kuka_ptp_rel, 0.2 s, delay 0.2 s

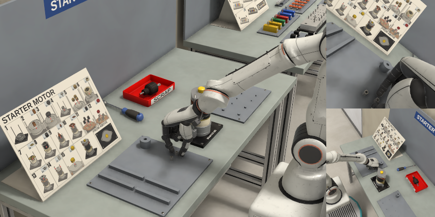R joints -12 -10 140 -31 18 30, 506 87 30, 0 0 -100, 100 0 0, 6, tips 22 46 177, 22 85 178, 9 62 105, -14 57 94, -31 56 85. Torso joints 437. Base. Camera -232 1410 1109, 44 -74 -51, -86 -52 0

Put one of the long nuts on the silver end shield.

GRIP(0.0)
SET_thumb({thumb_x -0.2, thumb_y 0.7, thumb_z 0.3})
SET_index({index_x 0.0, index_y -2.4, index_z 0.2})
